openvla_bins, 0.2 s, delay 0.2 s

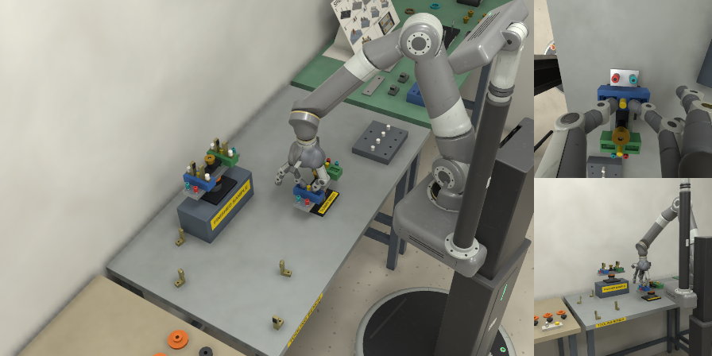R 134 20 1934, 8 73 68, -84 -31 44, 16, tips 0 -21 175, 30 96 175, 0 19 177, -30 103 173. Base. Camera 1494, -6 -72 -69

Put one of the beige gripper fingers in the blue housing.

126 121 117 128 124 124 42 128 125 129 128 134 124 128 130 128 128 131 125 128 128 128
